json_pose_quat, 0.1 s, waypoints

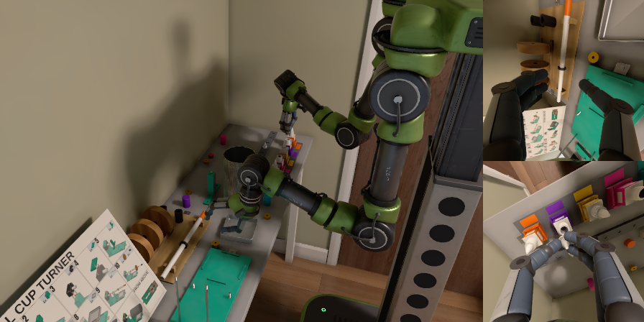R 432 -475 924, 4 9 -99, 34 94 10, 4, tips 0 -11 145, 12 9 147, -12 12 147. L 506 202 929, 71 0 -71, -71 0 -71, 47, tips 0 33 145, 12 -31 147, -12 -31 147. Base. Camera 157 1104 1751, 25 -81 -53, -95 -30 2
{"right": {"position": [0.432, -0.475, 0.924], "rotation": [0.010, 0.173, 0.984, 0.049], "gripper": 0.004, "thumb": [0.000, -0.011, 0.145], "index": [0.012, 0.009, 0.147], "middle": [-0.012, 0.012, 0.147]}, "left": {"position": [0.506, 0.202, 0.929], "rotation": [0.271, -0.653, 0.653, -0.271], "gripper": 0.047, "thumb": [0.000, 0.033, 0.145], "index": [0.012, -0.031, 0.147], "middle": [-0.012, -0.031, 0.147]}, "base": [0.000, 0.000, 0.000]}

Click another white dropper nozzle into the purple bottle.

{"right": {"position": [0.427, -0.469, 0.918], "rotation": [0.006, 0.173, 0.984, 0.053], "gripper": 0.000, "thumb": [0.000, -0.008, 0.144], "index": [0.012, 0.007, 0.146], "middle": [-0.012, 0.009, 0.146]}, "left": {"position": [0.507, 0.201, 0.929], "rotation": [0.267, -0.655, 0.654, -0.268], "index": [0.012, -0.032, 0.146], "middle": [-0.012, -0.032, 0.146]}}
